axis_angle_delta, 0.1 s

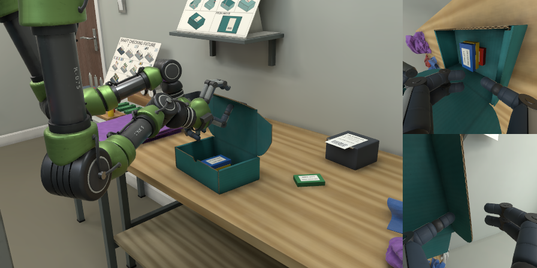R 594 -39 253, 96 0 29, -29 0 96, 47, tips 0 -33 130, 12 31 131, -12 32 130. L 563 74 103, 14 -72 -68, 15 70 -70, 26, tips 0 27 133, 12 -16 130, -12 -16 130. Base. Camera -139 -955 575, 53 77 -35, 82 -58 -4

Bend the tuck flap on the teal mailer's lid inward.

right position: -2.6 -1.3 0.6; rotation: 0.87 0.47 -0.13 5.3; gripper: 3.8; thumb: 0.0 0.4 0.0; index: 0.0 -0.5 0.0; middle: 0.0 -0.5 0.0
left position: -0.2 0.8 1.8; rotation: -0.62 0.52 0.59 6.0; gripper: 1.9; thumb: 0.0 -0.8 -0.3; index: 0.0 0.0 0.0; middle: 0.0 0.0 0.0
base: 0.0 0.0 0.0
